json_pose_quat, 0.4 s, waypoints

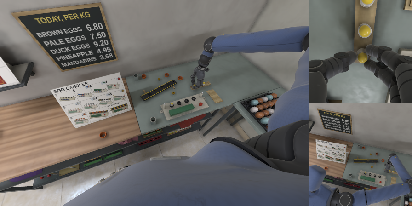R 707 -532 41, 0 0 -100, -100 -9 0, 14, tips 0 -18 176, 15 18 178, -15 18 178. Base. Head -14 56. Camera 125 -26 790, 54 -13 -83, -25 -97 0
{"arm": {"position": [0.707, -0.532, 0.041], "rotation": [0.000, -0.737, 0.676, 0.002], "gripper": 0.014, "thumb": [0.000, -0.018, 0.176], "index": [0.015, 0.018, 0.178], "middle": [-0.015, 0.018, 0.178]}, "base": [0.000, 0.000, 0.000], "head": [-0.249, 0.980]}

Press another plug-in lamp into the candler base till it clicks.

{"arm": {"position": [0.707, -0.532, 0.049], "gripper": 0.000, "thumb": [0.000, -0.003, 0.170], "index": [0.015, 0.006, 0.174], "middle": [-0.015, 0.005, 0.173]}}
